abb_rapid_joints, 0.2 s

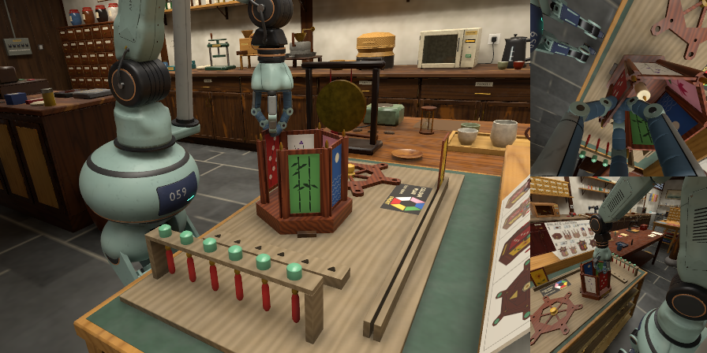R joints -6 5 122 -2 48 6, 354 38 1009, -4 -1 -100, 100 2 -4, 1, tips 0 -11 147, 5 4 146, -7 5 145. Torso joints 272. Base. Camera 802 -658 1212, -53 77 -36, 84 54 -6
MoveAbsJ [-6.2,4.6,121.7,-1.5,48.0,5.9], vmax, fine, tool0;
g_MoveTo 0.9;
Set_thumb [0.0,-10.5,146.5];
Set_index [4.9,4.5,145.7];
Set_middle [-6.7,4.6,145.1];
Set_torso [272.4];
Set_base [0.0,0.0,0.0];

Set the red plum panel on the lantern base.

MoveAbsJ [-6.3,6.0,122.9,-1.6,45.2,6.0], vmax, fine, tool0;
g_MoveTo 0.0;
Set_thumb [0.0,0.4,140.8];
Set_index [-6.9,-4.1,137.8];
Set_middle [3.3,-2.2,139.1];
Set_base [-0.1,0.0,0.0];
